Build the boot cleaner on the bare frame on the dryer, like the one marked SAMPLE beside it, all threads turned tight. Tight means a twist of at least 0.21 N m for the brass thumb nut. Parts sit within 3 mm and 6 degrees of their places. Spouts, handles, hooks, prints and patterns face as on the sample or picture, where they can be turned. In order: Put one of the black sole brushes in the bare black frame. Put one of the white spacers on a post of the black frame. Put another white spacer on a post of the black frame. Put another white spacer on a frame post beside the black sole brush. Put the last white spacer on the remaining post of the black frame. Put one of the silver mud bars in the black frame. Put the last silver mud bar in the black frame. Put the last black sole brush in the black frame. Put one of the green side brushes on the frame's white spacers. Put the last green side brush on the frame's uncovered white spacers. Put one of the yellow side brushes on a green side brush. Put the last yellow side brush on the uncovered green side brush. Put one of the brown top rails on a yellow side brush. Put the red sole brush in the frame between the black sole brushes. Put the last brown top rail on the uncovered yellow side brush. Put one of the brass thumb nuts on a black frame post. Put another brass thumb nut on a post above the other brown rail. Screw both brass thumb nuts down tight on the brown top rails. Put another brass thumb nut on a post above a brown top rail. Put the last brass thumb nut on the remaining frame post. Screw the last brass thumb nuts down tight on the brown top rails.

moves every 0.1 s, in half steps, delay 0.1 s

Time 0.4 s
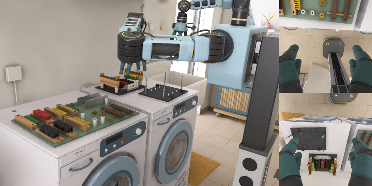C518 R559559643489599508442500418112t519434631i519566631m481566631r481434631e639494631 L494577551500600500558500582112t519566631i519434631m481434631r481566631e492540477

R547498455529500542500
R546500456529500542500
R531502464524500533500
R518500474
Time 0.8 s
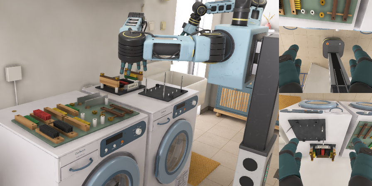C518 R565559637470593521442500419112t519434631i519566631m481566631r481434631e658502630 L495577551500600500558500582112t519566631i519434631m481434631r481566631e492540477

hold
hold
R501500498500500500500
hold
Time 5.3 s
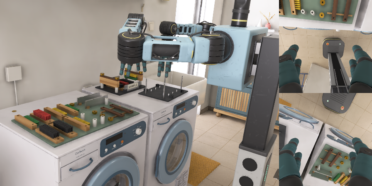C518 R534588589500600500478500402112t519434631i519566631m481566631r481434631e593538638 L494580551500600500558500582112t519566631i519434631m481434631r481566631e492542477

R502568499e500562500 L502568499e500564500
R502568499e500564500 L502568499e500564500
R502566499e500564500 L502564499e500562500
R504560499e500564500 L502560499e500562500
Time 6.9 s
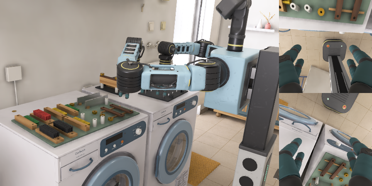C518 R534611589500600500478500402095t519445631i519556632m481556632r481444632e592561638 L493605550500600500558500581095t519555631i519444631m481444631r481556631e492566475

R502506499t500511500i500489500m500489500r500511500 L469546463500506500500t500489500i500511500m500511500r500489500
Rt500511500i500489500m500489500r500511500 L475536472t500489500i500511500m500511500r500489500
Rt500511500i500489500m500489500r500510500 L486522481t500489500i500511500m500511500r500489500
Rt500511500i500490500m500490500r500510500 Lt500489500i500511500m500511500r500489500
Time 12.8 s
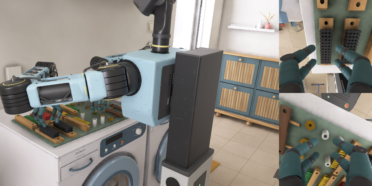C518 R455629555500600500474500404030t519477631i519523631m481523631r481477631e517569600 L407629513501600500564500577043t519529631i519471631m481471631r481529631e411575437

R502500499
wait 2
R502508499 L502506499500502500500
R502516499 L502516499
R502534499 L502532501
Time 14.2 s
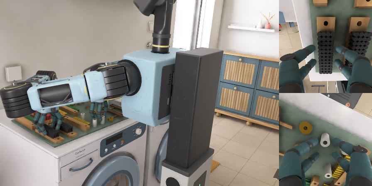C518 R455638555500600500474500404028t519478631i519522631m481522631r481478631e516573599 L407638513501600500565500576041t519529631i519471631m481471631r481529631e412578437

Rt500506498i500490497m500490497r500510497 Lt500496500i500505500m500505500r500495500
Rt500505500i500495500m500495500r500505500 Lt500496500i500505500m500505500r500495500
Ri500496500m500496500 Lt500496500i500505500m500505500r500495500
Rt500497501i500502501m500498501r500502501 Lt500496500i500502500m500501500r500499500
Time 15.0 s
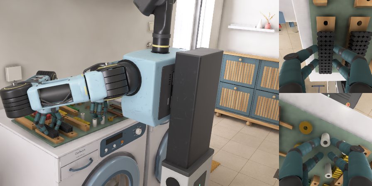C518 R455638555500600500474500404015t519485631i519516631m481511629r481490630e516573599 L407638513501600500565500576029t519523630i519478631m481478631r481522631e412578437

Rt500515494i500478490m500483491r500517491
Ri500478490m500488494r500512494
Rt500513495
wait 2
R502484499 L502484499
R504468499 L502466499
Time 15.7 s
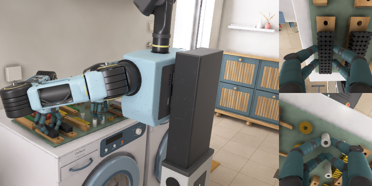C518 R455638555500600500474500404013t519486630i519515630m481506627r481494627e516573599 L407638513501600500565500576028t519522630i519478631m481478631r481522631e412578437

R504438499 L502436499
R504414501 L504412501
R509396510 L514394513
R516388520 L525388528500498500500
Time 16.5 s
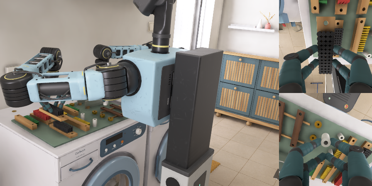C518 R459612561500600500473500404013t519486630i519515630m481506627r481494627e524562604 L414611521501600500563499577028t519522630i519478631m481478631r481522631e410569448

R557472575 L591472605500492500500
R559486575e583492522 L591488607500492500500
R557496575 L591496605500492500500e534488619
R555500569 L587498600502492499500e540488611
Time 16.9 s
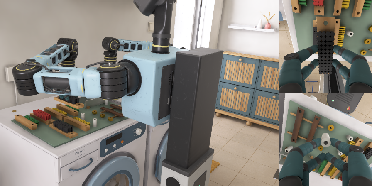C518 R468607573500600500474500404013t519486630i519515630m481506627r481494627e538560608 L428607538501600499560500580028t519522630i519478631m481478631r481522631e413568468

R546500558500498500500 L574498583502492501500e539490591
R535500542 L555500561e531492564
R519498524 L533500534
hold
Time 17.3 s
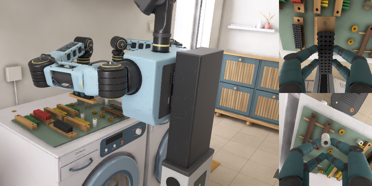C518 R475607583499600499474499403013t519486630i519515630m481506627r481494627e547561609 L439606553500600499557501582028t519522630i519478631m481478631r481522631e418566480

R502498499
hold
hold
hold
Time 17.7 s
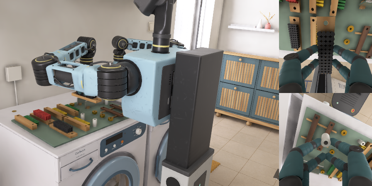C518 R475607583500600500474500403013t519486630i519515630m481506627r481494627e547560609 L440607553500600500556500583028t519522630i519478631m481478631r481522631e419566481

hold
hold
R498498494 L498498494
hold
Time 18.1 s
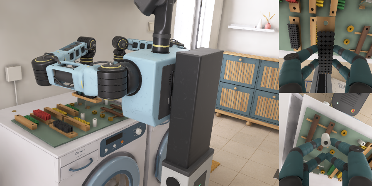C518 R476607583500600500474500403013t519486630i519515630m481506627r481494627e547561609 L440607553500600500557500582028t519522630i519478631m481478631r481522631e419566481

L498498494
hold
hold
hold
B500499500
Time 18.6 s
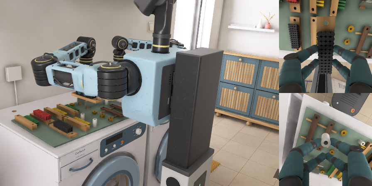C518 R475607583500600500474500403013t519486630i519515630m481506627r481494627e547560609 L440607553500600500557500582028t519522630i519478631m481478631r481522631e419566480

Ri500477489 B500495500
B500489500
B500482500
B500476500
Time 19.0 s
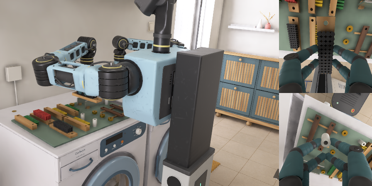C518 R477607586500600500474500403013t519486630i519515630m481506627r481494627e549560612 L441607555500600500557500582028t519522630i519478631m481478631r481522631e421566483

R505500503500500500500 B500471500
B500466499
B500461499
B501455499
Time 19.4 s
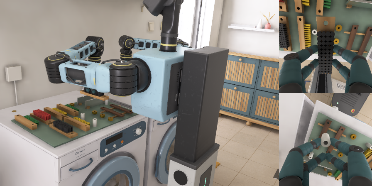C518 R487607599500600500474500403013t519486630i519515630m481506627r481494627e558560623 L452607568500600500557500582028t519522630i519478631m481478631r481522631e429566495

B501451500
B500447500
B500443500
B500439499
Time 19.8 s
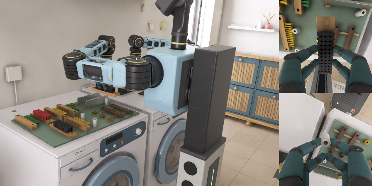C518 R501607617500600500474500403013t519486630i519515630m481506627r481494627e571560640 L465607586500600500557500582028t519522630i519478631m481478631r481522631e442566512

B501437499
L502500499 B500435499
B500433499
B500431499
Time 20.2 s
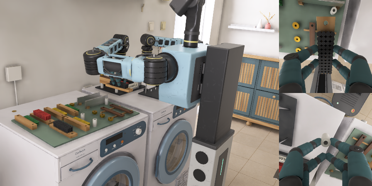C518 R518607639500600500474500403013t519486630i519515630m481506627r481494627e588560661 L482607608500600500557500582028t519522630i519478631m481478631r481522631e459566533

B501430499
B501430500
B500431500
B500432499
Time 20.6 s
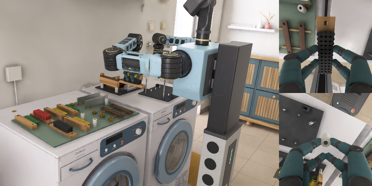C518 R533607659500600500474500403013t519486630i519515630m481506627r481494627e605560684 L498607629500600500557500582028t519522630i519478631m481478631r481522631e476566556

B500433499
B501434499
B500437500
B500440499
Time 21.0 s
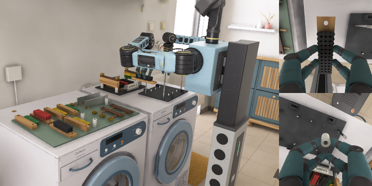C518 R550607681500600500474500404013t519486630i519515630m481506627r481494627e622560706 L514607651500600500557500582028t519522630i519478631m481478631r481522631e493566578

B500443499
B501447499
B501451500
B500456500
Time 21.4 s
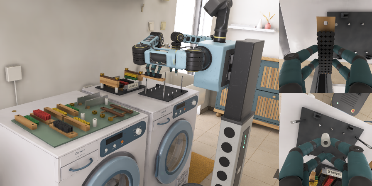C518 R564607698500600500473500404013t519486630i519515630m481506627r481494627e636560723 L528607668500600500557500582028t519522630i519478631m481478631r481522631e506566596

B500461500
B500466499
B500472499
B500477500
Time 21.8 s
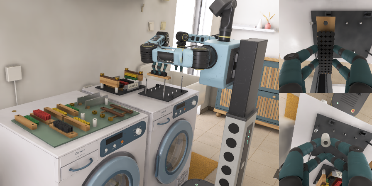C518 R573607710500600500473500404013t519486630i519515630m481506627r481494627e645560735 L537607680500600500558500582028t519522630i519478631m481478631r481522631e515566608

B500483500
B500489500
hold
hold
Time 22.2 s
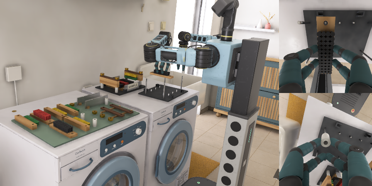C518 R577607714500600500473500404013t519486630i519515630m481506627r481494627e648560739 L540607684500600500558500582028t519522630i519478631m481478631r481522631e518566611

hold
R497510497 L499512496
R496520499 L499530498500498500500
R496522499 L499560498
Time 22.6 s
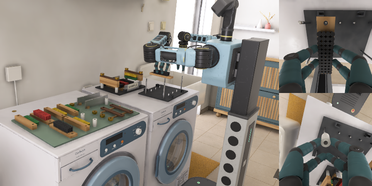C518 R576608713500600500473500404013t519486630i519515630m481506627r481494627e648561738 L540608683500600500557500582028t519522630i519478631m481478631r481522631e518566611

R497516497 L499584496
L499602496
L501606496
L501590496
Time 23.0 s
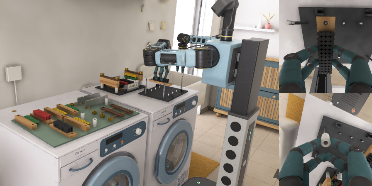C518 R575611713500600500473500404013t519486630i519515630m481506627r481494627e647562738 L540623684500600500557500582028t519522630i519478631m481478631r481522631e518573610

L501568498
L499538498
L501518498
hold
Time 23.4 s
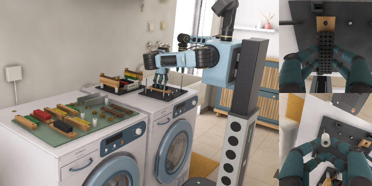C518 R575611713500600500473500404013t519486630i519515630m481506627r481494627e647562738 L540632684500600500557500582028t519522630i519478631m481478631r481522631e519577610

Rt500512495i500477488
hold
hold
hold
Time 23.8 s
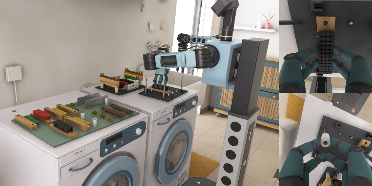C518 R575611713500600500473500404013t519486630i519514630m481506627r481494627e647562738 L540632684500600500557500582028t519522630i519478631m481478631r481522631e519577610

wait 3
R502500499 L502498499
R502502501500498500500 L502500501
R502506501 L502504501
R502508499 L502506499
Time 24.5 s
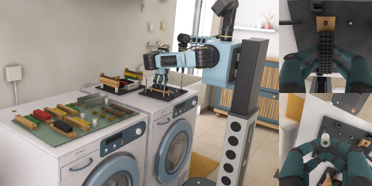C518 R576611714500600500474500403013t519486630i519514630m481506627r481494627e648562739 L540633684500600500557500582028t519522630i519478631m481478631r481522631e519577610

R501514498 L502510499
R501520498 L501510498
R501524498 L501510498
R501526498
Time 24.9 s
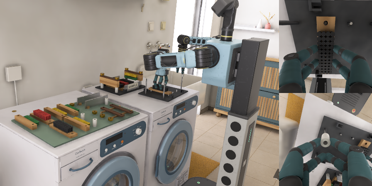C518 R576614714500600500474500403013t519486630i519514630m481506627r481494627e648563739 L540634684500600500557500582028t519522630i519478631m481478631r481522631e519578610

R501524498
R499520498
hold
hold
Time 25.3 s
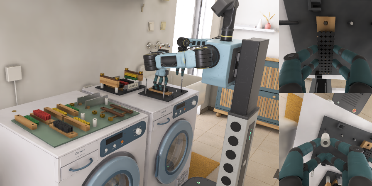C518 R576618714500600500474500403013t519486630i519514630m481506627r481494627e648564739 L540635684500600500557500582028t519522630i519478631m481478631r481522631e519578610

R501500496
hold
hold
hold
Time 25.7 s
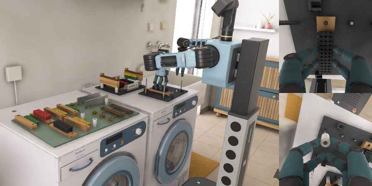C518 R576618714500600500474500403013t519486630i519514630m481506627r481494627e648564739 L540635684500600500557500582028t519522630i519478631m481478631r481522631e519578610

R501506498 L499504498
R501514498 L499508498
R501532498 L499514498
R501546498 L501516498
R499562498 L501512496
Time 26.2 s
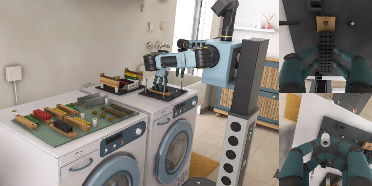C518 R576623714500600500474500403013t519486630i519514630m481506627r481494627e648566739 L540637684500600500557500582028t519522630i519478631m481478631r481522631e519579610

R501572498
R501574498
R501568498
R501552498
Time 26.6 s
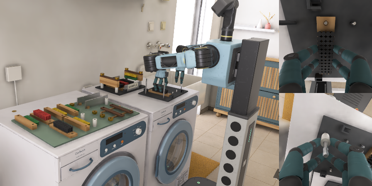C518 R576634714500600500474500403013t519486630i519514630m481506627r481494627e648570738 L540638684500600500557500582028t519522630i519478631m481478631r481522631e519579610

R501534498t500510497i500483493m500491496r500509496 Lt500491497i500517494m500517494r500483494
R501518498t500503499i500494498m500497499r500503499 Lt500497499i500506498m500506498r500494498
Rt500499500i500501500m500501500r500499500 Lt500501500i500499500m500499500r500501500
Rt500497500i500503500m500503500r500497500 Lt500503500i500497500m500497500r500503500
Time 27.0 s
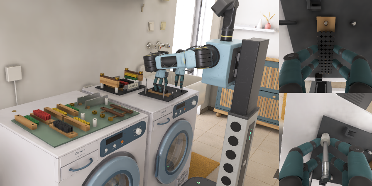C518 R576638714500600500474500403016t519484631i519516630m481507628r481493628e647572738 L540638684500600500557500582032t519524630i519476631m481476631r481524631e519579610

Rt500495500i500505500m500505500r500495500 Lt500503500i500497500m500497500r500503500
Rt500494500i500506500m500510502r500490502
Rt500496500i500504500m500511502r500489502 Li500498500m500498500r500502500
Rm500509502r500490502
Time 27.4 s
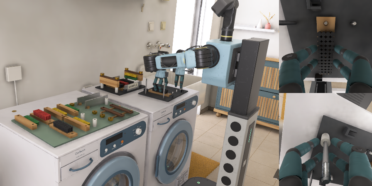C518 R576638714500600500474500403027t519479631i519521630m481515629r481485629e647572738 L540638684500600500557500582036t519526630i519474631m481474631r481526631e519579610

Ri500501501m500506502r500493502
Rm500504501 Lt500501501i500499500m500499500
hold
hold
R501484498 L501486498
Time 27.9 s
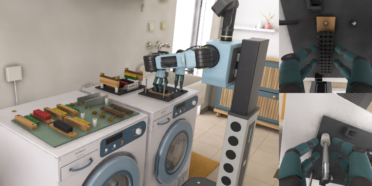C518 R576638714500600500474500403028t519478631i519522631m481521631r481479631e647572738 L540638684500600500557500582039t519528631i519473631m481473631r481527631e519579610

R501468498 L501468498
R501436498 L501436498
R499412496t500499500i500501499m500502500r500498500e501464504 L499412498t500496500i500504500m500504500r500496500
R497392497 L501394496500498500500t500495499i500506499m500506499r500494499
